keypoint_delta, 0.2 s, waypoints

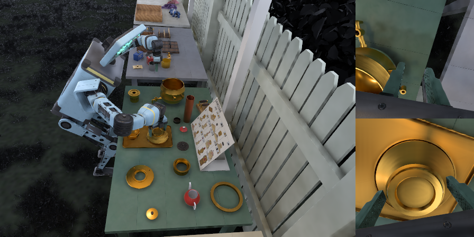R -35 1107 1079, -1 100 0, 82 0 57, 104. L -87 935 1632, 0 100 0, -8 0 100, 35. Base. Camera 1155, 6 67 74, 100 -9 0

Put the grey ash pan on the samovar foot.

R503471505502500500502500500 L500500500 B500500500
